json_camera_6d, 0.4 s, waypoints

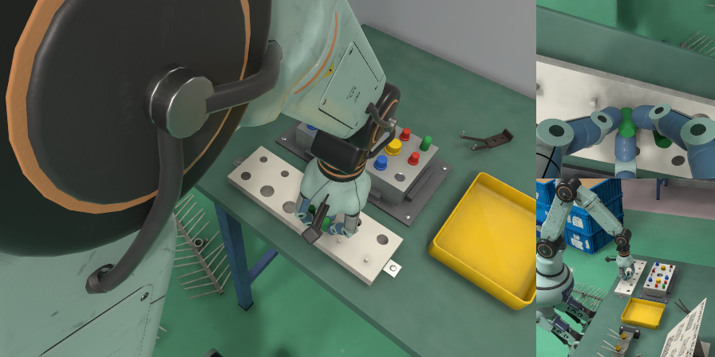R 93 67 627, 1 57 82, -57 -67 47, 11, tips 0 -12 148, 13 7 147, -12 7 148. Base. Camera 591, -2 -57 -82
{"arm": {"position": [0.093, 0.067, 0.627], "rotation": [-0.822, 0.474, -0.316, -0.570, -0.671, 0.474], "gripper": 0.011, "thumb": [0.000, -0.012, 0.148], "index": [0.013, 0.007, 0.147], "middle": [-0.012, 0.007, 0.148]}, "base": [0.000, 0.000, 0.000]}

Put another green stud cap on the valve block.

{"arm": {"position": [0.096, 0.043, 0.606], "rotation": [-0.839, 0.454, -0.300, -0.544, -0.686, 0.483], "gripper": 0.000, "thumb": [0.000, -0.004, 0.143], "index": [0.003, 0.001, 0.141], "middle": [-0.002, 0.001, 0.141]}, "base": [0.000, 0.000, 0.000]}
